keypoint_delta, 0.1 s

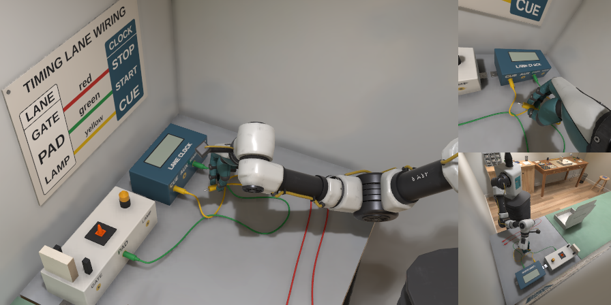R -20 958 923, -16 98 -11, -29 5 95, 5, tips 15 36 124, 24 55 126, 6 56 125, -10 42 56, -22 42 51. Base. Camera 1052, 0 68 73, 100 -1 0

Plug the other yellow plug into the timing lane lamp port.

R497500497500500506503500496t502518493i497488496m500492496r500499501l500500500 B528541525
